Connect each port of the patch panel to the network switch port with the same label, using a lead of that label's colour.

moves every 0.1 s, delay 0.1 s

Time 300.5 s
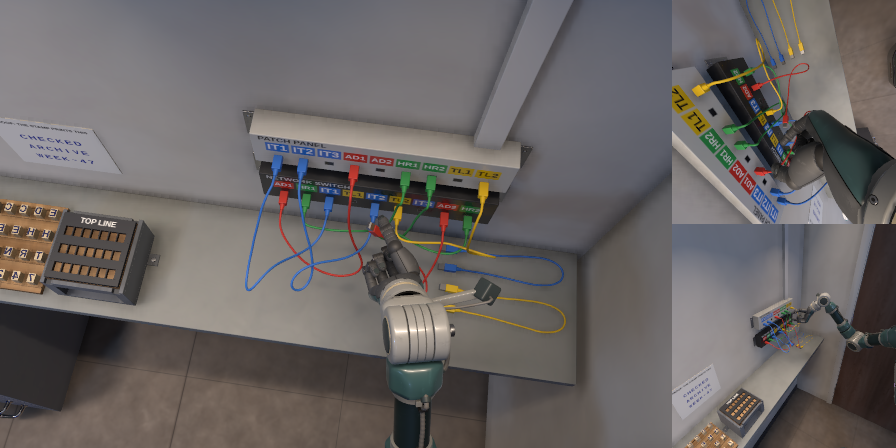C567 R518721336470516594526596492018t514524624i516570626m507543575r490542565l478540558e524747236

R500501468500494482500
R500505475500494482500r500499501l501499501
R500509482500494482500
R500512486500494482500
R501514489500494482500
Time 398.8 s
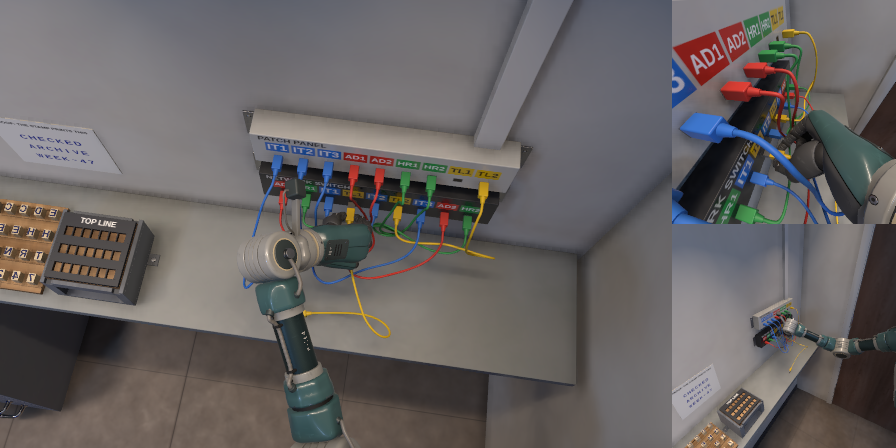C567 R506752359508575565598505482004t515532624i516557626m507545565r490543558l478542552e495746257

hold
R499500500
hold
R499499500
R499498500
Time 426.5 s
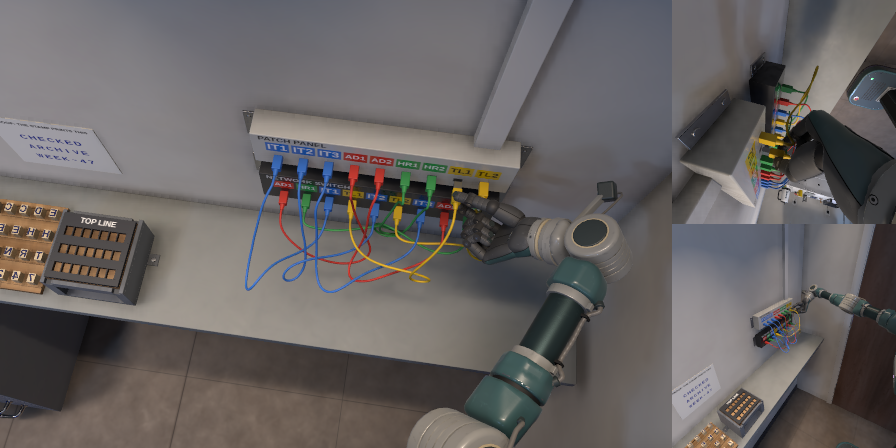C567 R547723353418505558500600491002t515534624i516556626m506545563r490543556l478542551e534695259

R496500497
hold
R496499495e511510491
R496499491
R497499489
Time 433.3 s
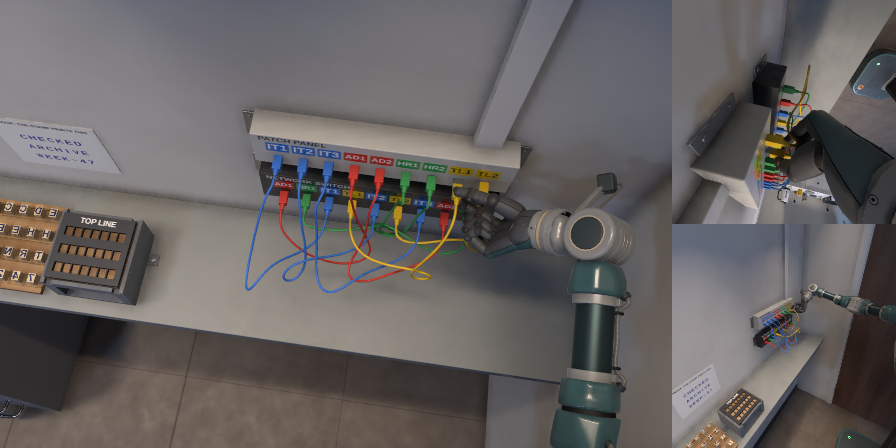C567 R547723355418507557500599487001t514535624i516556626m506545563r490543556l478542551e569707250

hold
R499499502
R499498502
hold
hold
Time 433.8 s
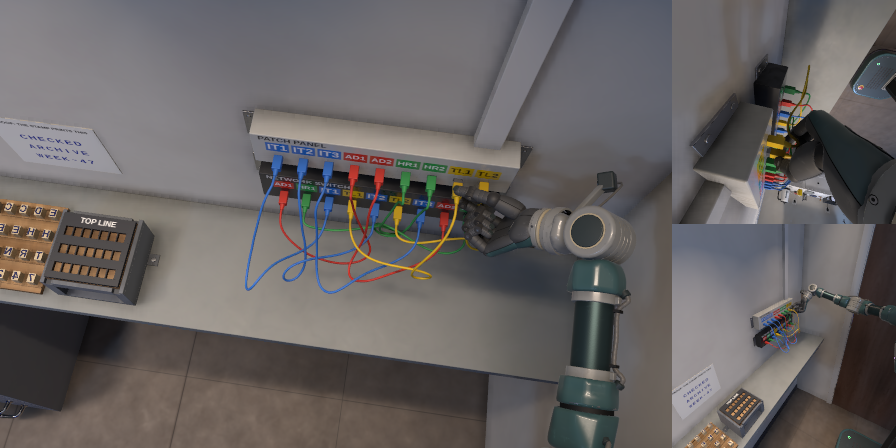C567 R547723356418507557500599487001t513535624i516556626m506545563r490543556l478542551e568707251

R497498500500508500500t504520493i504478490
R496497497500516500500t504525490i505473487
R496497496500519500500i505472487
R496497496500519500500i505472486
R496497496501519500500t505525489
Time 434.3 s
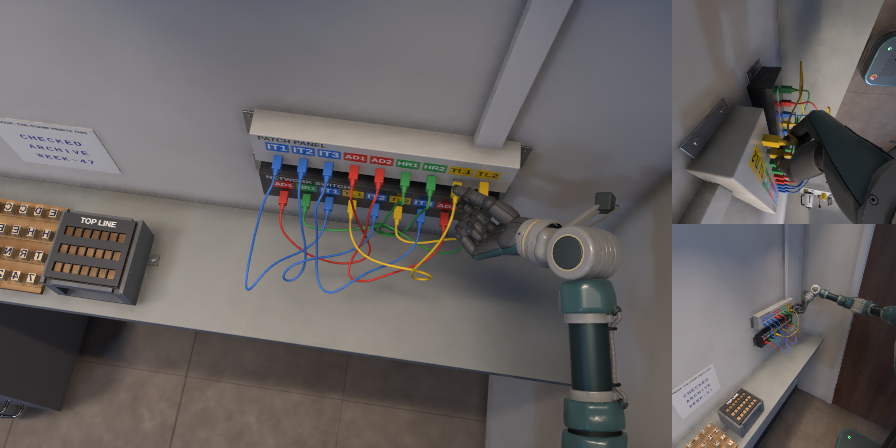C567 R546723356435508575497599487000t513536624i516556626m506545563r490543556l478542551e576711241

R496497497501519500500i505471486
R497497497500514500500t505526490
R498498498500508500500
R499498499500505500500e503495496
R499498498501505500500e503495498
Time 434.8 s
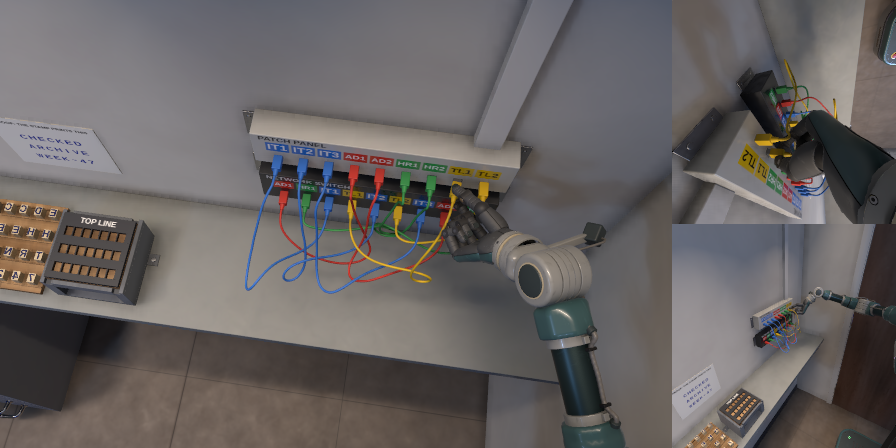C567 R546723356453508588494599488000t514536624i516557626m506545563r490543556l478542551e580710237

R498498499501505500500
R491496500501503499500t504526489i505469485e492516506
R490495501501502498500e480538513
R496497500500505500500e469553515
R498498499500508500500e456559519
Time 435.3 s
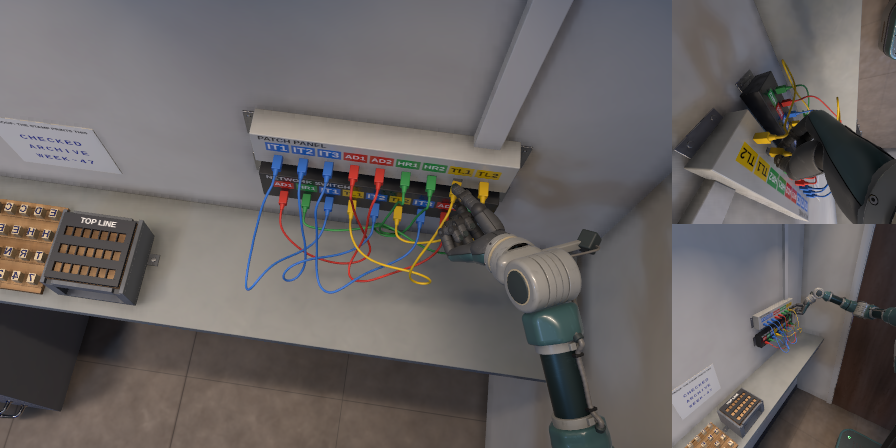C567 R545722355459508591494599488000t515537624i517558627m506545563r490543556l478542551e573723239

R500500498500510500500e451552519
R500501498500510501500e456538516
R499500499500510501500e461526513
R499500500500508500500e468517511
R500500501e479508508
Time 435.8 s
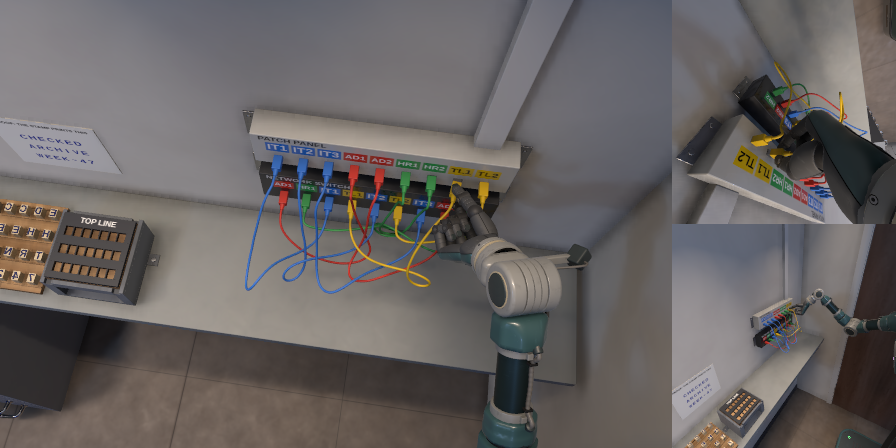C567 R545722355474509596492599489000t514537624i517557627m506545563r490543556l478542551e552741248

R500500503e488502506
R501500505e491500506
R501500506e491499506
R501500507e491498506
R500499508e491498506
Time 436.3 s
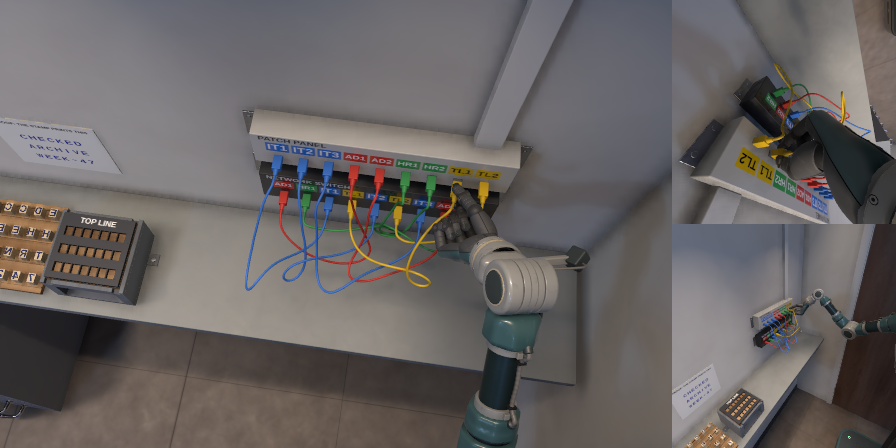C567 R546722356475509596492599489000t512538624i516558627m506545563r490543556l478542551e547742250

R499499508e491498507
R499500509e491498507
R499500510e492497506
Re493497505
R499500508
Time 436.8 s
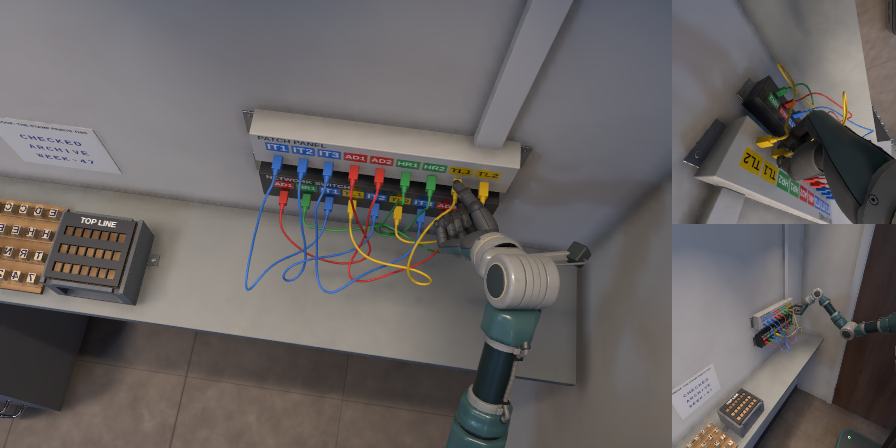C567 R546722357475509596492599489000t511538623i516558627m506545563r490543556l478542551e543742252

hold
hold
R498500503t507522491i505471487m500500501r500499500
R497499499t506509497i502485494m500501503r500500503l501498502e495504500
R497499499t505495500i500502498m500497507r501496506l501497504e494503501
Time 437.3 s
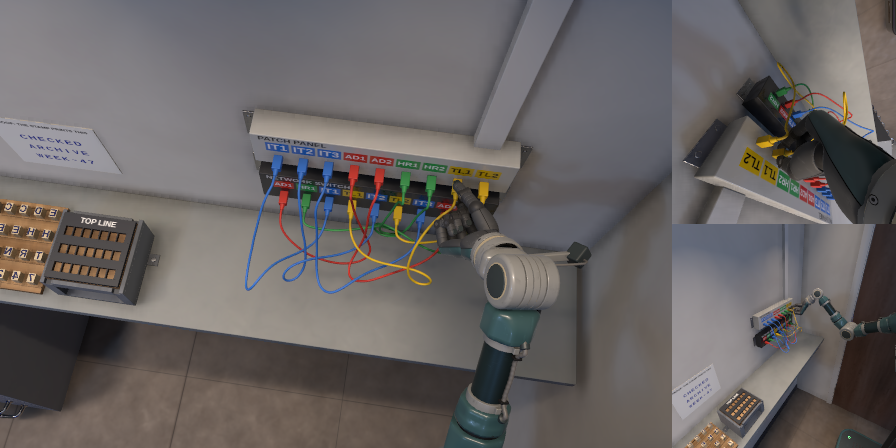C567 R546722357475509596492599489000t511537623i516558627m506545564r490543557l478541552e542743252

R497499499t504490501i499509499m500497507r500498505l500498504
R498498493t504490501i499510499m500499507r500499504l500499503
R499498486i499508500r500500504e496507496
R500498480t500498500i499502500m500500502r500500505l501500502
R499496476m500500501r500500505
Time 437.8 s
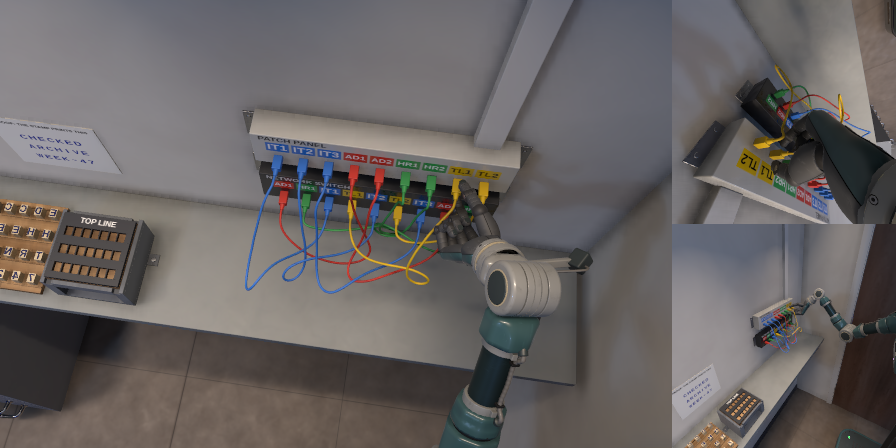C567 R546722353475508596492599489014t515526624i515567625m507543573r490540565l478539557e540746251

R499490471i500499500r500500502l501500502
R497485466
R496482463r500500499l500500502
R495483465
R496489479
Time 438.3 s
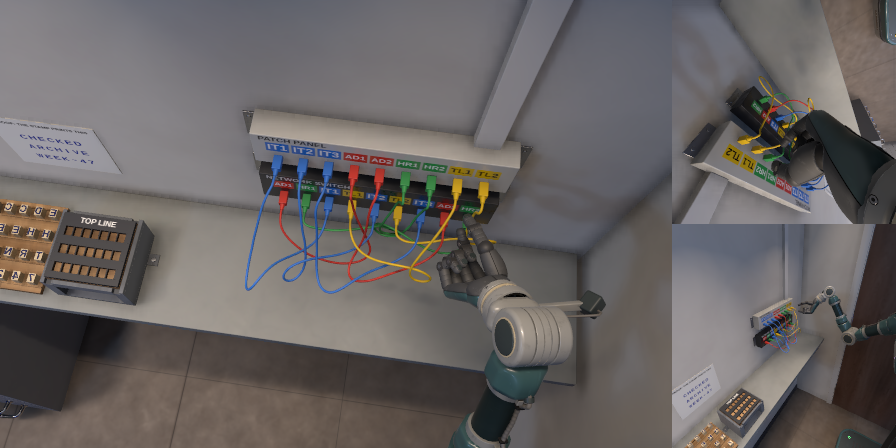C567 R546715336475508597492599489013t515527624i515567625m507543574r490540567l479539560e542750247

hold
R498500499
hold
B499500500
B492500500
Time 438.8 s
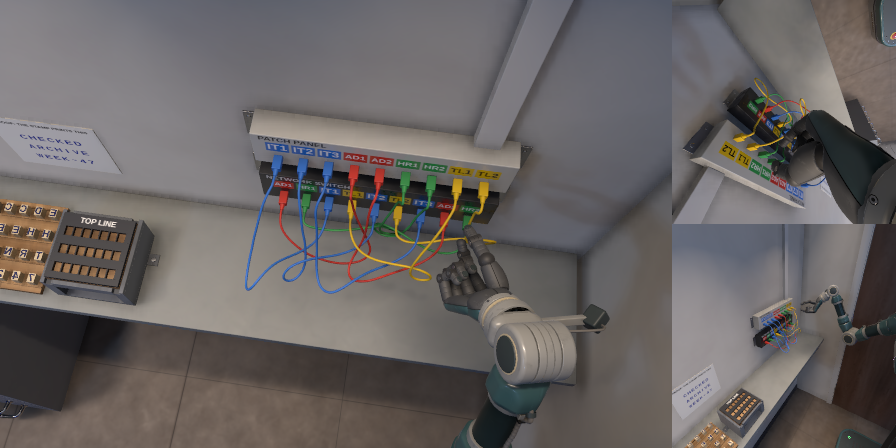C567 R546714334475509596492599489013t515527624i515567625m507543574r490540566l479539560e542750246

B479500500
B463500500
B450500500
B442500500
B440500500
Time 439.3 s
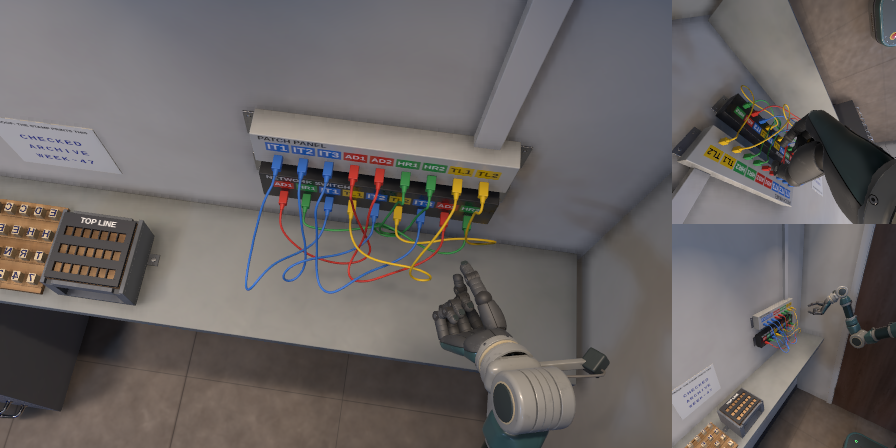C567 R542714313475508596492599489013t515527624i515567625m507543574r490540566l479539560e539750226

B443500500
B450500501
R499501503 B461500501
B475500500
hold
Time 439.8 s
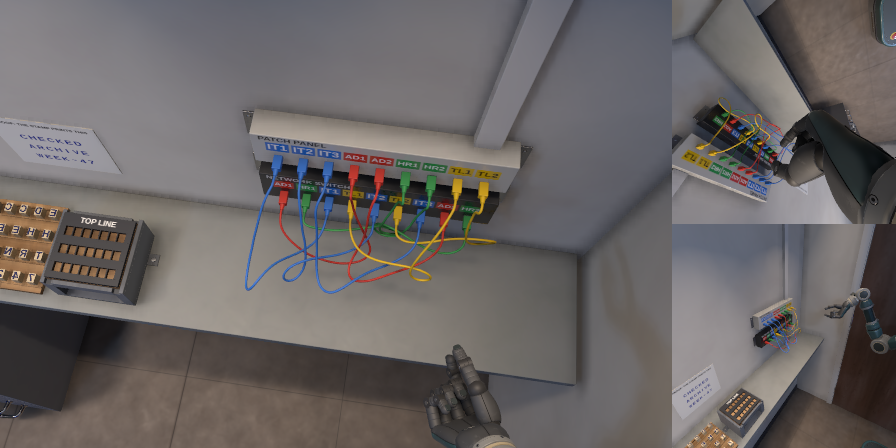C567 R539714289475508596492599489013t515527624i515567625m507543574r490540566l479539560e535750202

hold
hold
hold
hold
hold
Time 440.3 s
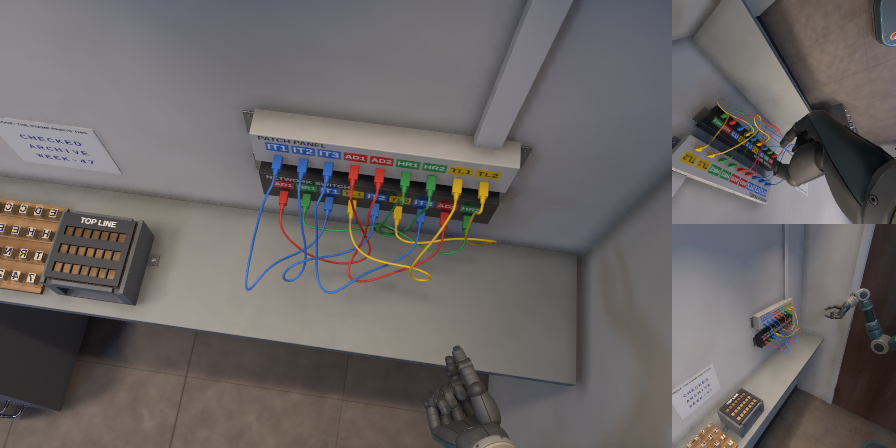C567 R539714291475509596492599489013t515527624i515567625m507543574r490540566l479539560e535750203

hold
hold
hold
hold
B501500500
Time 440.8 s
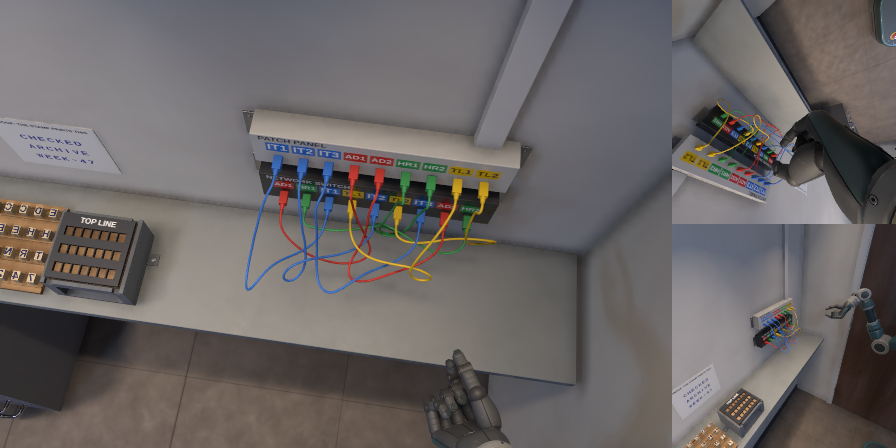C567 R539714290475509596492599489013t515527624i515567625m507543574r490540566l479539560e535750202

B505501500
B514504500
B525506500
B535509500
B542510500
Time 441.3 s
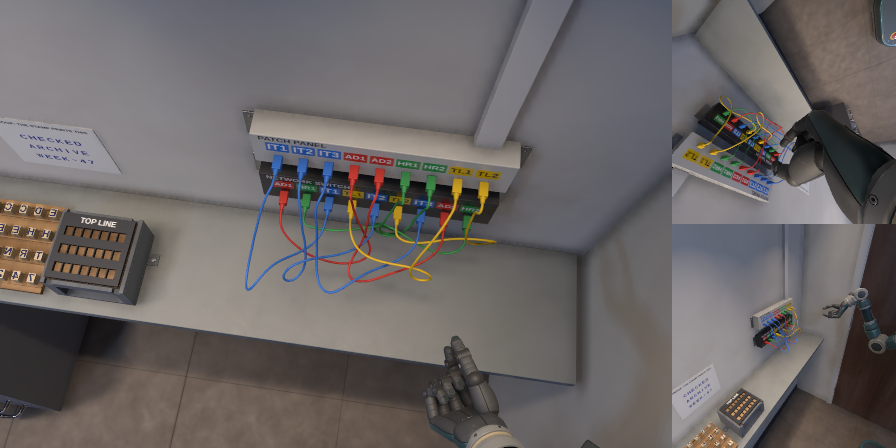C567 R538714299475508596492599489013t515527624i515567625m507543574r490540566l479539560e534750212

B546512500
B547512500
B547512499
B544511499
B539509500
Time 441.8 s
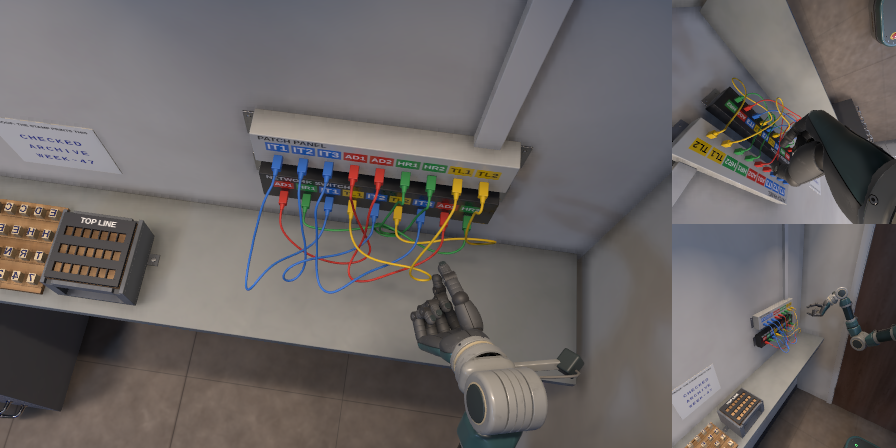C567 R536714325475509596492599489013t515527624i515567625m507543574r490540566l479539560e532750237

B531508500
B522506500
B512503500
hold
hold
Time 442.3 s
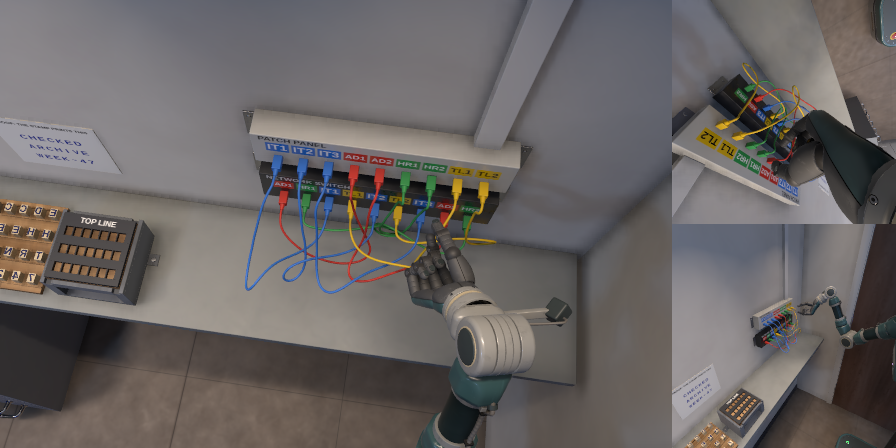C567 R534714336475509596492599489013t515527624i515567625m507543574r490540566l479539560e531750248

hold
hold
hold
hold
hold
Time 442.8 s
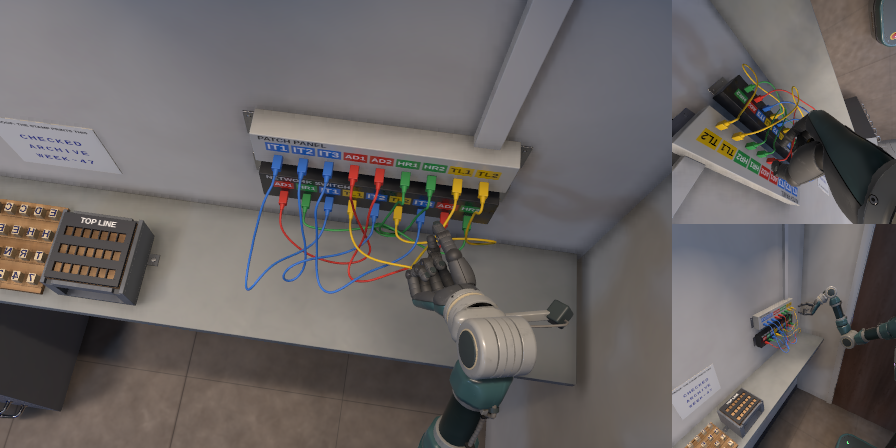C567 R535714336475509596492599489013t515527624i515567625m507543574r490540566l479539560e531750248

hold
hold
hold
R503505508500500498500t500502500i500498500
R508510517500500496500t501508498i501492498m500500499r500500498l500500499
R509512521500500495500t500503499i500497499m500500501r500500499
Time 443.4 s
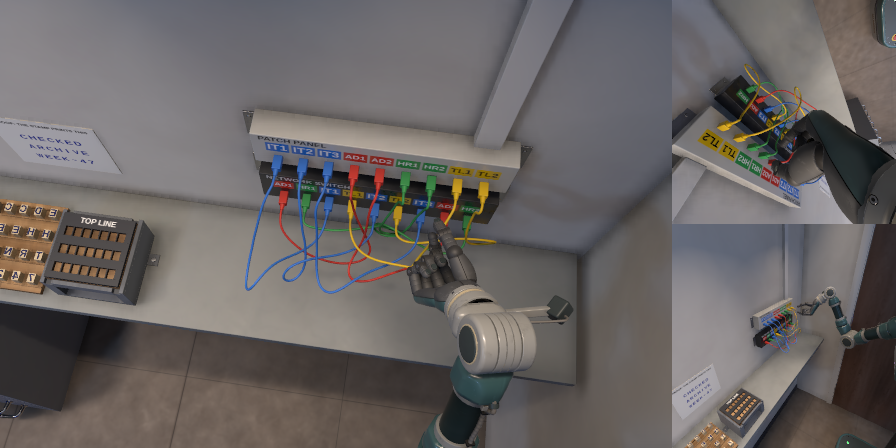C567 R536716339475509596494599489009t515530624i515564625m507543573r490540566l478539560e532749248

R507511520500500496500t500498501i500502501l501500500
R502508518i499504501r500500501
R498505517500500499500
R495505517
R494504516
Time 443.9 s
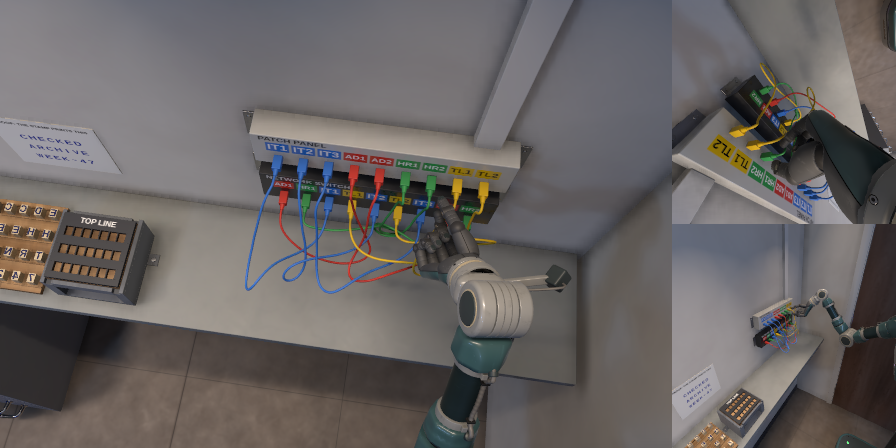C567 R538721350475511596498599489012t515528625i515565625m507543575r490540566l479539560e531747251

R495502509
hold
hold
Ri500501501
Ri500501500
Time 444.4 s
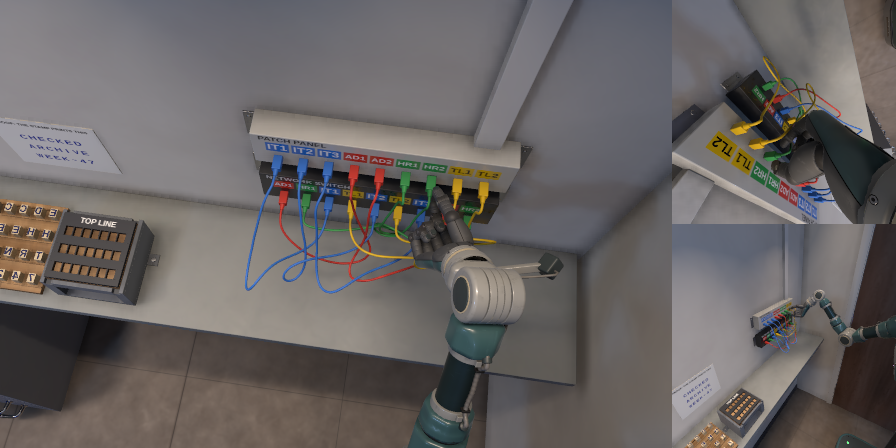C567 R537722352475510596498599489012t515527625i515566625m507543575r490540566l479539560e530746252

hold
R499500500
R500500501
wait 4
Ri500500501
hold
R498499500i500499500
R497499502
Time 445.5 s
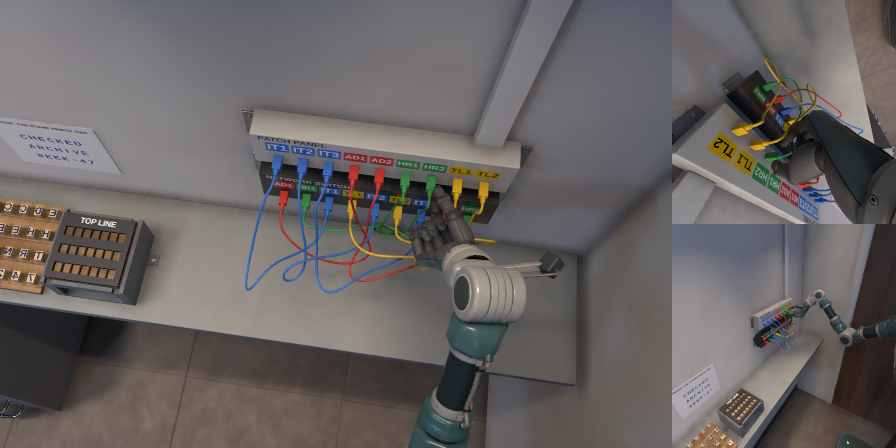C567 R537722353475511596498599489012t515527625i515566626m507543575r490540566l479539560e530746252

R496499505
R496499507
R496499507
R496500506
R496500506
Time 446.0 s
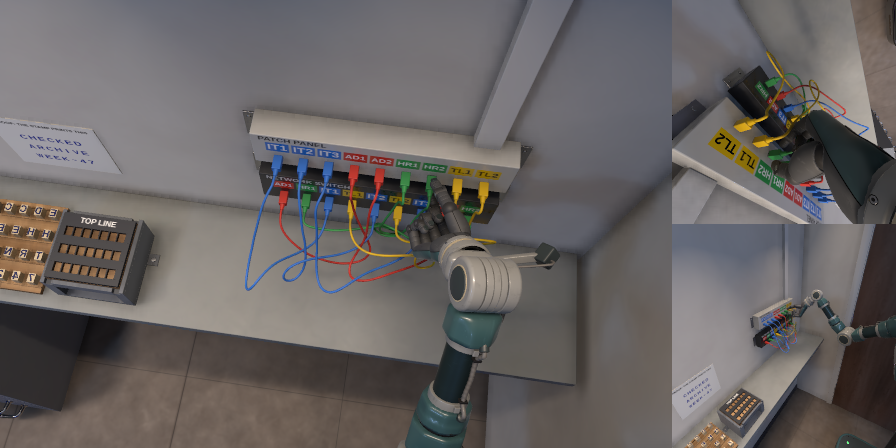C567 R536722357475511596498599489012t515527625i515565625m507543575r490540566l479539560e529744254

hold
R497499501
R498499500
Rm499500500
hold
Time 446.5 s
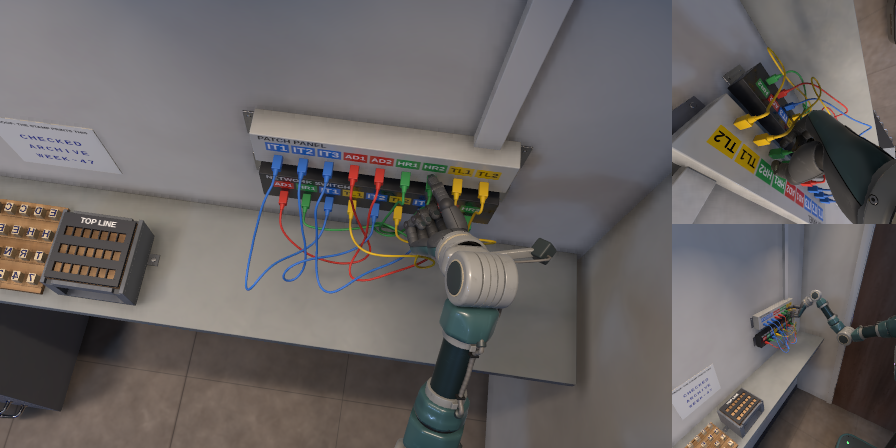C567 R535722358475511596498599489012t515527625i515565625m506543574r490540566l479539560e528744254

Rt500504500i500497500
Rt500506500i500495500
Rt500506500i500495500
Rt500506500i501494500
Rt500506500i501495500
Rt500504500i501494500
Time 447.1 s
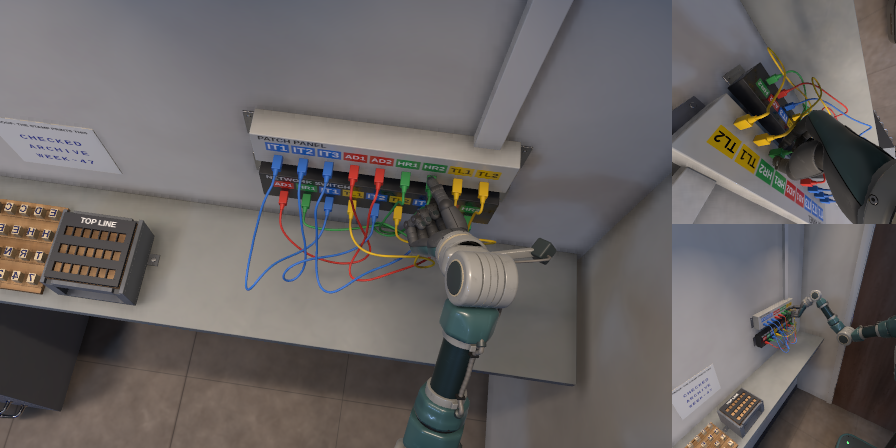C567 R535722358475511596498599489002t515535625i516559626m506543574r490540566l479539560e528744254

Rt500509497i501492497m500500499
Rt502522492i504479492m501500497r500500497l500500498
Rt504532486i506469485l500500497
Rt504534484i504468483m500500497r500500497
Ri502468483m500500497r500500497l501500497
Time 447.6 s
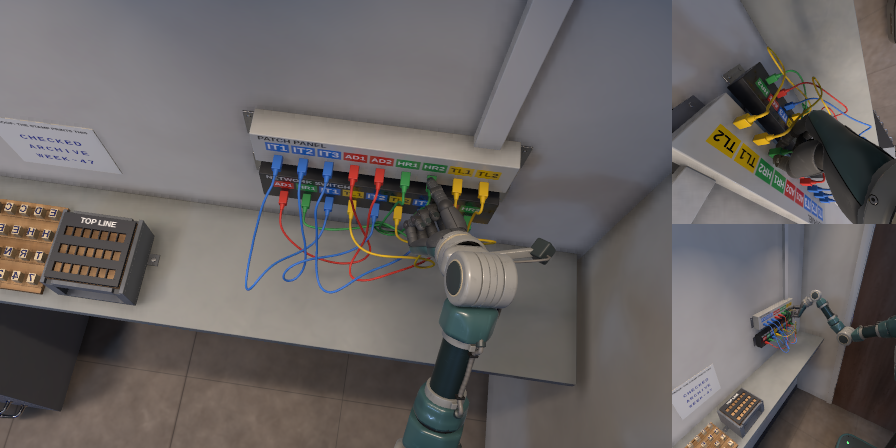C567 R535722358475510596498599489000t515537625i517557626m506544571r490540563l479539557e528744254

R499499499500500499500m500500497r500500497
R498499499m500500497r500500497l501501498
R498499501m500500497r500500497l500500498
R499499502
R499499504m500500497r500501497l500500498
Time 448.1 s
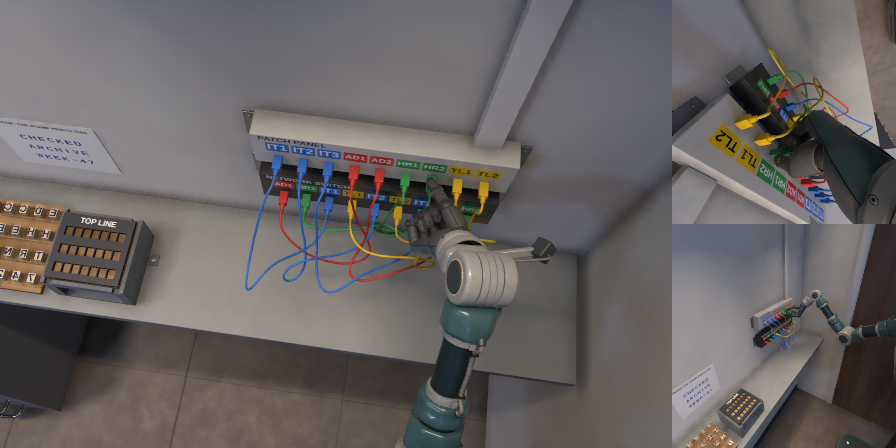C567 R536722358475511596499599489000t514537625i516557626m506544567r490540559l479539553e529743255

R499500505
R499500507
R499500508m500501498r499501499l500501499
R499500509
R499500509
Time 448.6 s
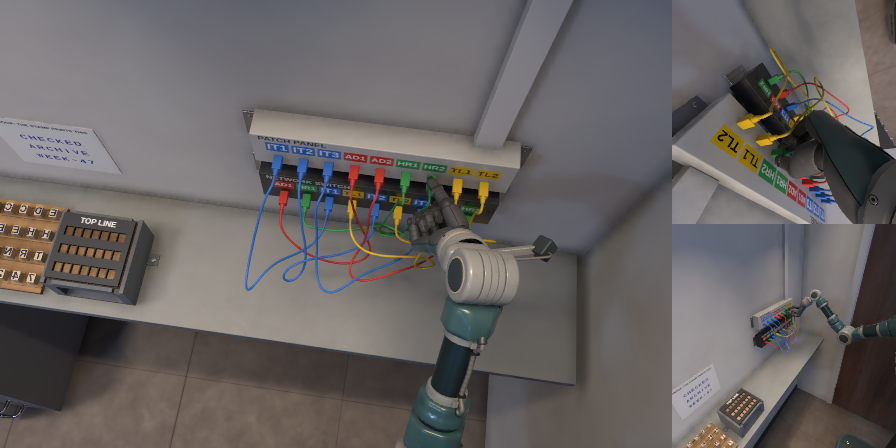C567 R536722359475511596499599488000t513538624i516558626m506545564r490541557l479540552e528742255

Rt506532485m500500499r500502499l500501499
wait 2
R499499509
R499498509
R500497509
R501498509
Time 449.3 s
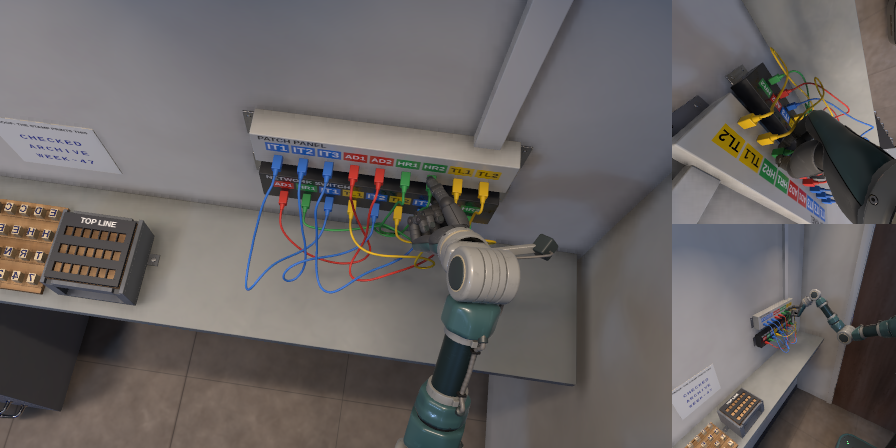C567 R536722359475511596499599488000t512539624i516558626m506545563r490543556l478541551e529742256

R501500510
R500501510
R500503510
R499504510
R498504511
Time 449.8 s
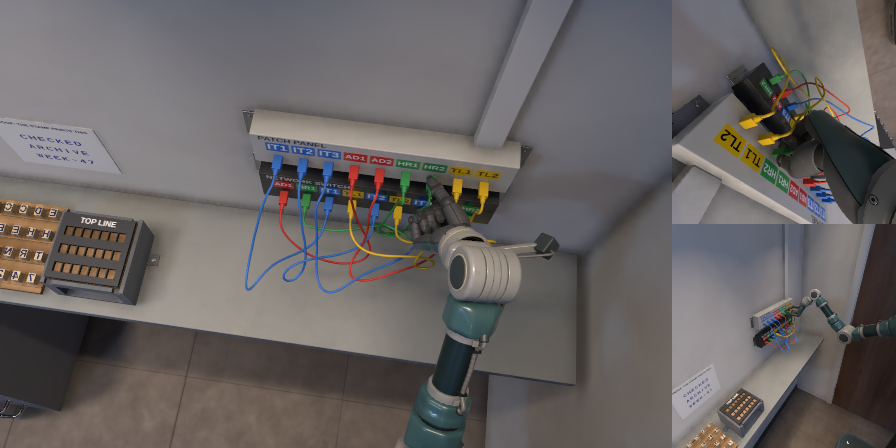C567 R536722359475511596499599489000t511539624i516559626m506545563r490543556l478541551e529742256

R497503511
R498502511
R498501511
R499501511
hold
R499501510
hold
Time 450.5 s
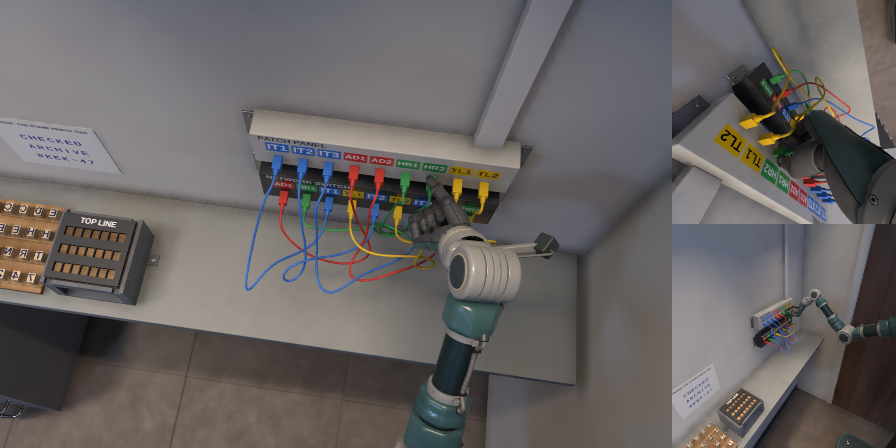C567 R536722359475511596499599488000t510539624i516559626m506545563r490543556l478541551e528742256

R499501510
hold
R499501509t508530486
R499500505t507521491i504476489m500500502r500499502l500499501e504499499
R499499501t505503498i501493496m500500504r500499503l500499503
R499499500t504490500i499505499m500499506r500498508l501498506
R499499499t503488501i498507499m500498509r500499505l501499507
R499497492t503489501i499507500m500499508
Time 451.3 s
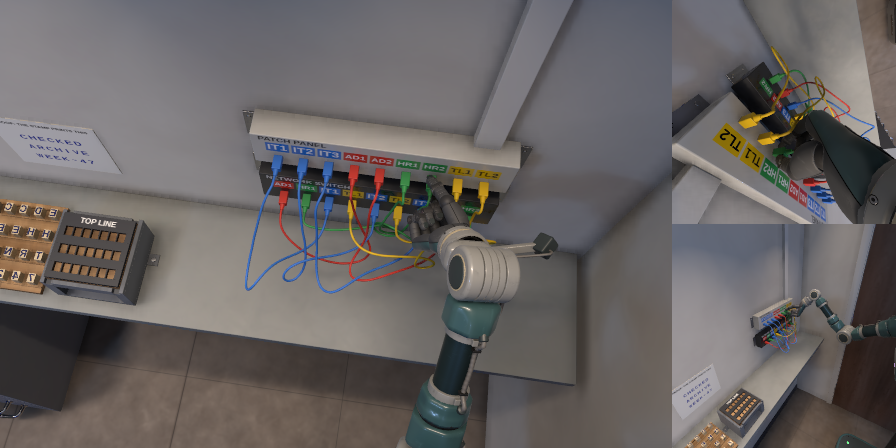C567 R536722360475511596499599488004t514534624i516561625m506544568r490541561l478539555e529742255

R500495481500499500500i499506500m500500507r500500502
R503495469t501498500m499501505l500500502
R507493458t499501500i499501500m500500501r500500502
R509493451i500498500m500500498r500500502
R509493451500501500500e512515479
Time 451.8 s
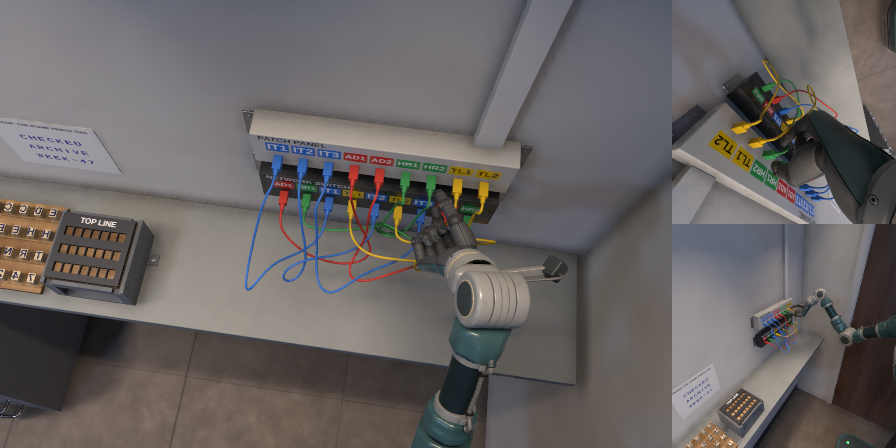C567 R539719345475511596499599488014t515527624i515568625m506544576r490541565l478539560e533749248

R506495468t500501500r500499501
R501498488
R498500499
hold
hold
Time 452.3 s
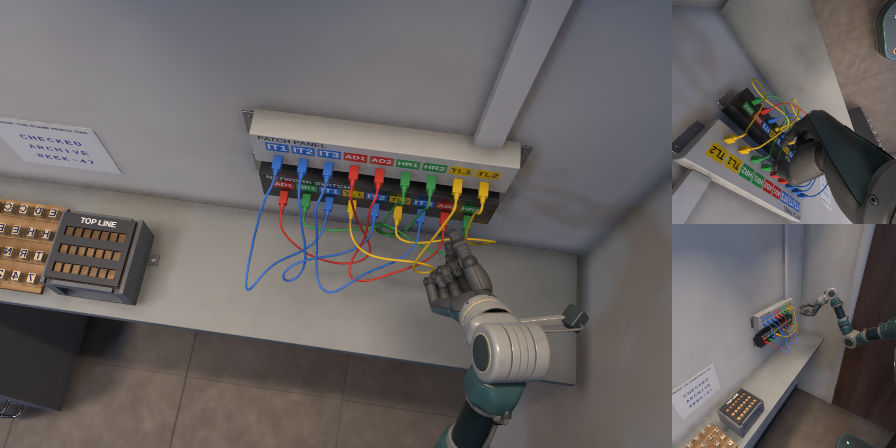C567 R541718335475511596499599488012t515528624i515566625m506544574r490540566l478539560e535751245

hold
R499499498
R499499498
hold
hold
R517512494501497500500
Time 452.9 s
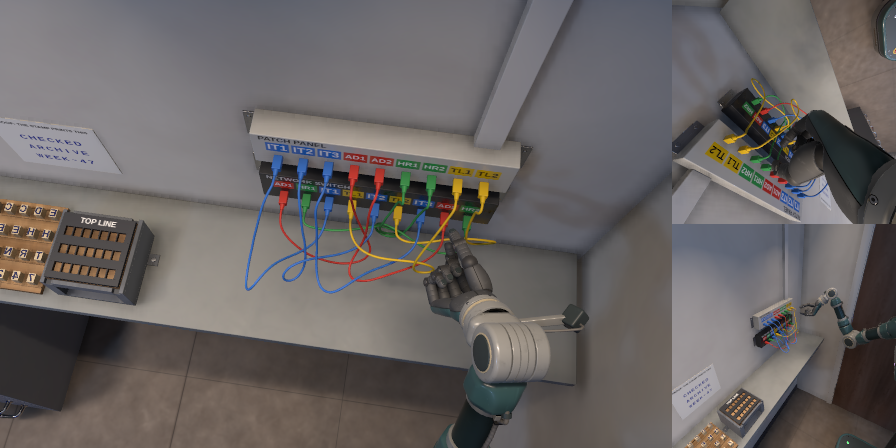C567 R541718334475511596499599488012t515528624i515566625m506544574r490540566l478539560e535751244

R536525490501495501500
R545533489500495501500
R541533492500495500500
R529536499500495500500
R518538506500496500500
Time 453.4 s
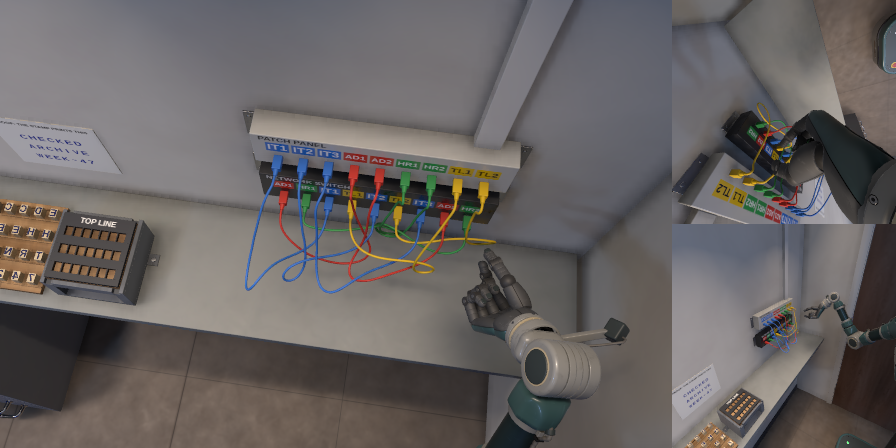C567 R560732331467510594498599489012t515528624i515566625m506544574r490540566l478539560e542755234

R508537513500497500500
R502535516500498500500
R497529518500499500500
R494522520500499500500
R492513521
